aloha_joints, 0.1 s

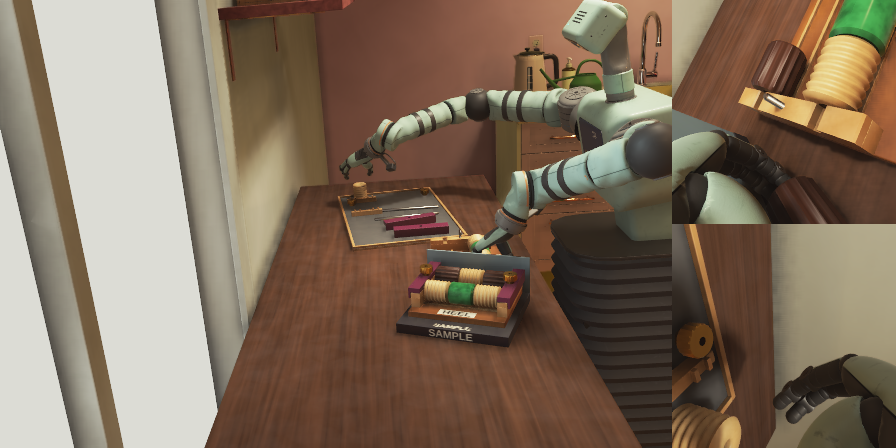R joints 85 61 -79 71 61 -77 49, 689 -430 90, 2 -70 -71, 100 4 0, 55, tips 13 6 105, 20 73 106, 5 73 105. L joints 81 100 -88 140 73 -60 67, 392 294 34, -11 15 -98, -93 33 16, 50, tips 13 -6 105, 18 -68 105, 4 -69 105. Torso joints 209. Base. Camera 598 1672 625, 8 -95 -31, -100 -5 -8
[1.414, 1.739, -1.532, 2.439, 1.281, -1.040, 1.169, 0.62, 0.013, -0.006, 0.105, 0.018, -0.068, 0.105, 0.004, -0.069, 0.105, 1.483, 1.073, -1.383, 1.233, 1.058, -1.352, 0.859, 0.68, 0.013, 0.006, 0.105, 0.020, 0.073, 0.106, 0.005, 0.073, 0.105, 0.209, 0.000, 0.000, 0.000]

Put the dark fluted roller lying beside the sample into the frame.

[1.411, 1.736, -1.532, 2.440, 1.274, -1.040, 1.175, 0.54, 0.013, -0.009, 0.105, 0.018, -0.063, 0.105, 0.004, -0.064, 0.105, 1.483, 1.073, -1.383, 1.234, 1.058, -1.352, 0.859, 0.68, 0.013, 0.005, 0.105, 0.020, 0.073, 0.106, 0.005, 0.073, 0.105, 0.209, 0.000, 0.000, 0.000]
